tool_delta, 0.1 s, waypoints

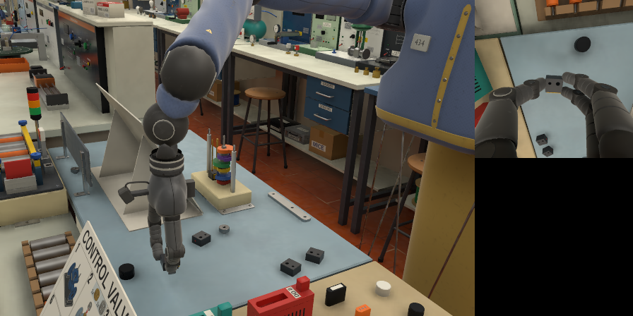R -116 499 745, -1 100 0, -34 0 94, 26, tips 0 -25 176, 15 24 178, -15 24 177. Base. Camera 567, 1 37 93, 100 -3 0

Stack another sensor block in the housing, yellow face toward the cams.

R447586459500499536486t500518493i500484495m500487496 B500500501
